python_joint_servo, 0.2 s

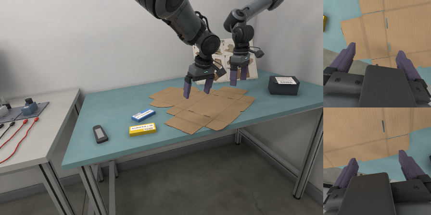R joints 44 27 -94 103 -71 -45 159, 259 -89 122, 0 0 -100, 1 -100 0, 94. L joints 28 46 -78 111 -46 -58 105, 316 165 129, 26 -3 -97, -29 -95 -5, 94. Torso joints 657. Base. Camera -117 733 408, 69 -58 -43, -68 -73 -10
right.servo_j([0.765, 0.479, -1.643, 1.803, -1.247, -0.792, 2.778])
right.gripper.move(0.094)
left.servo_j([0.496, 0.799, -1.360, 1.941, -0.797, -1.016, 1.839])
left.gripper.move(0.094)
torso.move(0.657)
base.move(0.000, 0.000, 0.000)

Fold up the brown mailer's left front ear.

right.servo_j([0.766, 0.478, -1.643, 1.804, -1.248, -0.791, 2.780])
left.servo_j([0.578, 0.829, -1.476, 1.962, -0.838, -0.936, 2.036])
